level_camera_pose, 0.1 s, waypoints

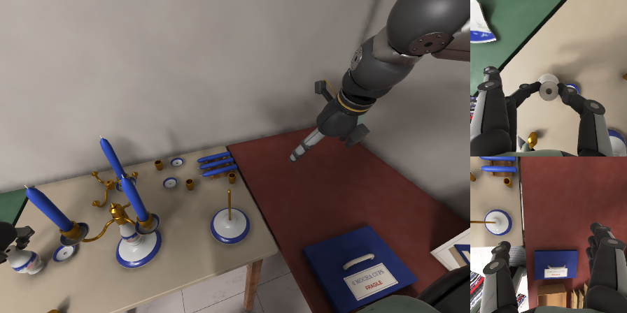R 209 310 393, -1 94 34, 91 -13 39, 126, tips 0 -75 145, 23 74 147, 0 74 147, -23 74 147. L -560 515 224, -34 92 20, 51 0 86, 22, tips 0 21 144, 23 -86 142, 0 -19 146, -23 -84 142. Base. Camera 620, 0 66 75, 100 0 0
R552577348499594534591487539126t500500500i500500500m500500500r500500500 L360629306466592520551500586022t500500500i500500500m500500500r500500500 B500500500

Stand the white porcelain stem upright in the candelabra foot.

L360615306466592520551500586007t500477490i500497498m500534482r500506503
